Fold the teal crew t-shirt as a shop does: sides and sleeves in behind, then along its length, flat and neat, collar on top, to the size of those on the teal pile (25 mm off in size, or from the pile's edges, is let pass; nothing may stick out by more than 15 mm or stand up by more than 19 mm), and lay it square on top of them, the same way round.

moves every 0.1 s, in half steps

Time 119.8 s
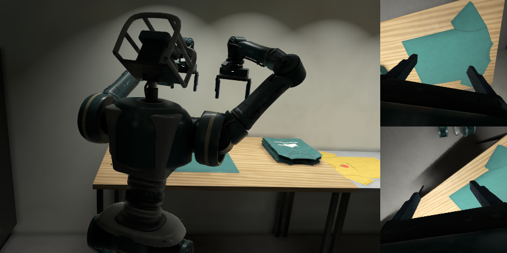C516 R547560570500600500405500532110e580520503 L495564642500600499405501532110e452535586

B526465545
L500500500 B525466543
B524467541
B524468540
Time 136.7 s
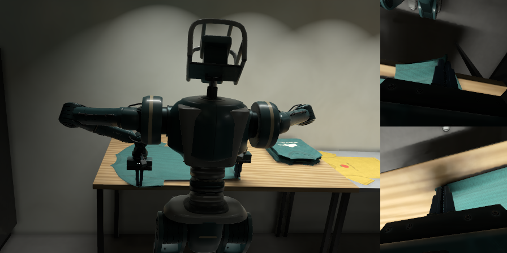C516 R571667618500600500401500490004e634576597 L453666577500600500400500490004e390581550

B494500500
B481500500
B465500501
R500498496502500499500 B452500501
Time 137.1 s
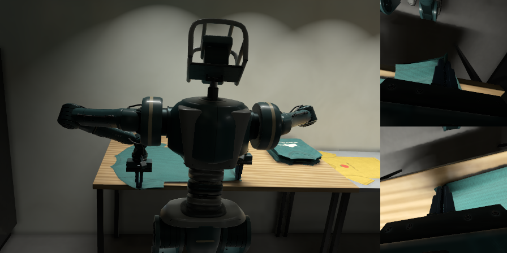C516 R572668611500600499401500489004e635576590 L454666571500600500401500490004e391581543

R500498496 B446500501
B448500500
B458500500
B472500500
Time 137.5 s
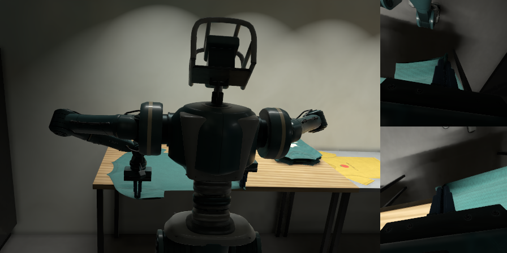C516 R574667589500600500401500489004e637576569 L456666549500600501401500490004e393581521

hold
hold
hold
hold
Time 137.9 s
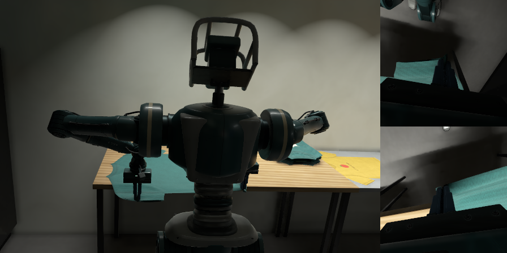C516 R574668587500600500401500489004e637576566 L456666546500600500401500490004e393581519

hold
hold
hold
hold
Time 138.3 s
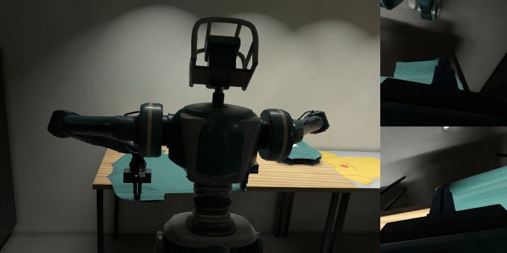C516 R574667587500600500401500489004e637576567 L456666546500600500401500490004e393581519

R500494500497500499500 L501486502497500499500
R499488503494500500500 L501472504494500500500
R498484505492500501500 L500464506491500499500
R500484504491500499500 L501460508491500499500
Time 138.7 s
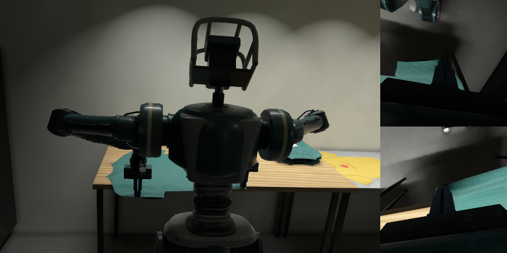C516 R574665587500600496401500489004e637575567 L456661547500600496401500490004e393580518

R500484506491500499500 L501456513491500499500
R498482507491500499500 L499454515491500499500
R497480510490500497500 L500452522489500500500
R498480511489500498500 L501450525489500500500
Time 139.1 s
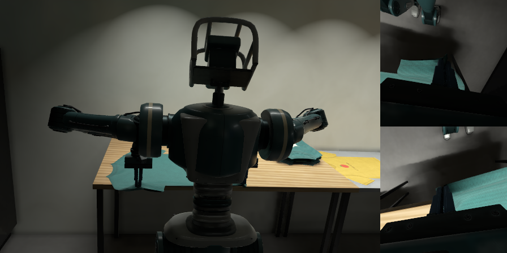C516 R573662588501599490401500489004e635574568 L456652550501599490401500490004e393577520

R497480514489500498500 L501448530489500498500
R497480514489500498500 L500448534489500498500
R498480516489500498500 L499450541487500499500
R497480520487500501500 L498452546487500501500e516474541
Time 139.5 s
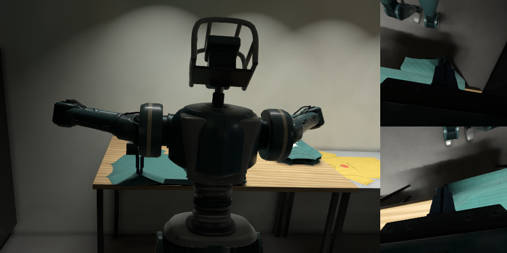C516 R573657592503598481401501490004e633572570 L456641557502598481401500490004e395573525

R495482521487500501500 L500456549487500499500
R497482520487500499500 L499458552487500499500
R496484523487500499500 L498464555487500499500
R495486526487500499500e475494518 L497468559487500501500
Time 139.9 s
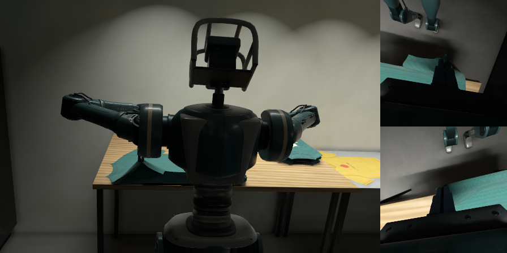C516 R572653596503596472401500490004e629572573 L456632568503596471401500490004e399568534

R497490525487500499500 L496474562487500501500
R497492525489500498500 L497478563489500498500
R497494525489500498500 L496484562489500498500
R498494527489500498500 L496488562489500500500
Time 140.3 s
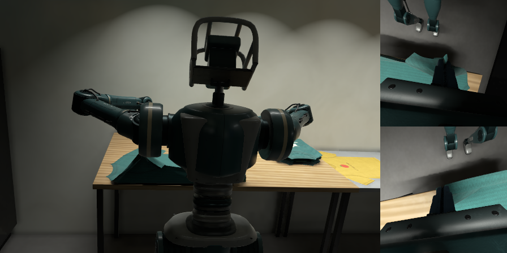C516 R571652602504593463401500490004e623572577 L455627581504592462401500490004e406566545

R498498527489500498500 L498494561489500500500
R497498525489500500500 L499498558489500500500
R496500523489498500500 L498504555491500499500
R497502520491500499500 L497506553491500499500
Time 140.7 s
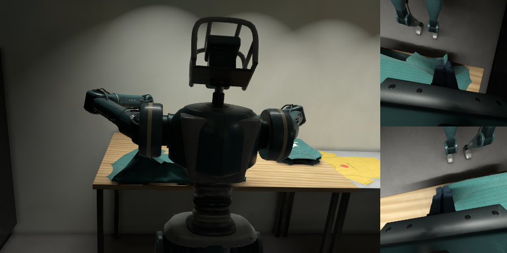C516 R571651607504589455401500490004e617575581 L454626594505589455401500489004e414567555

R497502520491500499500 L497508548491500499500e543504539
R496504519491500499500 L498508544492500501500
R497504514493500498500 L497508537494500500500
R498502511496500500500 L499510530496500500500
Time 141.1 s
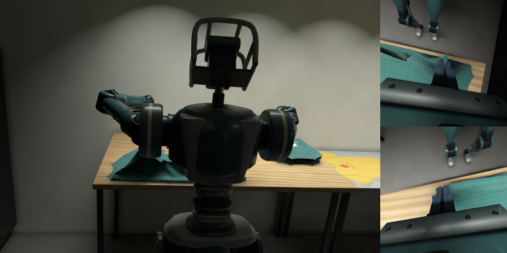C516 R570652611505586449401500490004e611577583 L454628603506586449401500489004e423569563

R498500507496500500500 L498508518
hold
L500500500
hold
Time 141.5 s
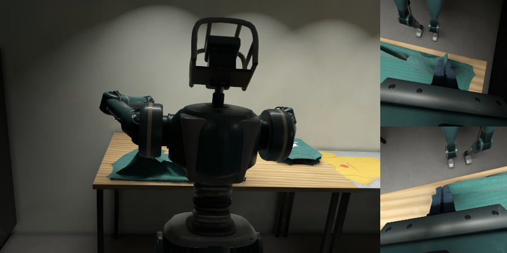C516 R570652612505585448401500490004e609578584 L454629606506585448401500489004e425570565

hold
hold
hold
hold
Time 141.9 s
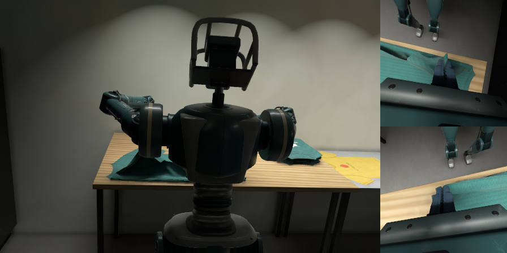C516 R570652612505585448401500490004e609578584 L454628606506585448401500489004e425570565

hold
hold
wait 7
B501500500
R501502497 L499500498
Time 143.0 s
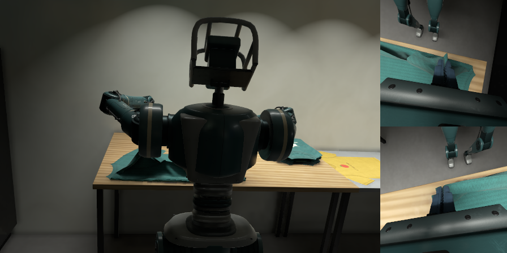C516 R570652612505585448401500490004e609578584 L454628606506585448401500489004e425570565

R500502496 L500500496 B502500500
R502500493 L502500493 B503500500
R501498491 L501500491 B505500500
R501500491 L500500489 B506500500
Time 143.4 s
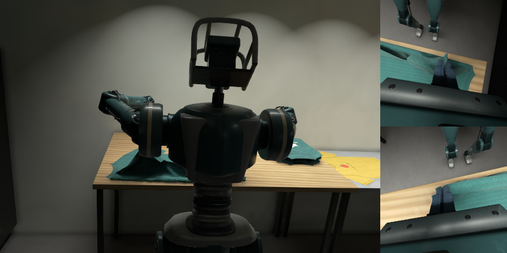C516 R570652612505585448401500490004e610578585 L454629605506586448401500489004e424570565

R502500489 L501500487 B507500500
R502500484 L501498485 B508500500
R502500482 L502498482 B508500500
R501502480e513488495 L502500482 B509500500
